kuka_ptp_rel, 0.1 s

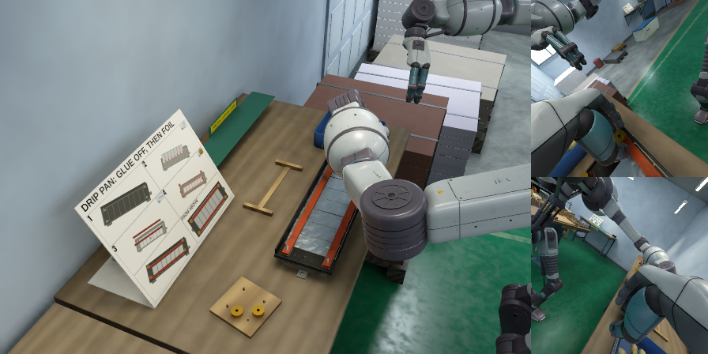R joints 84 74 -64 108 133 -73 -75, 547 -289 189, -6 27 -96, -17 94 28, 35, tips 21 31 153, 29 85 155, 6 86 155. L joints 98 31 -88 98 106 -61 -53, 611 -65 67, 0 0 -100, 38 93 0, 33, tips 22 -31 154, 30 -85 155, 6 -84 155. Torso joints 486. Base. Camera 425 1113 962, 31 -71 -64, -92 -40 0

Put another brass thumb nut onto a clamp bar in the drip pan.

R: PTP_REL {A1 -0.09, A2 -0.02, A3 -0.06, A4 -0.04, A5 -0.01, A6 0.03, A7 -0.07}
R: GRIP(34.5)
L: PTP_REL {A1 0.57, A2 0.01, A3 -0.64, A4 0.04, A5 0.54, A6 0.38, A7 -0.08}
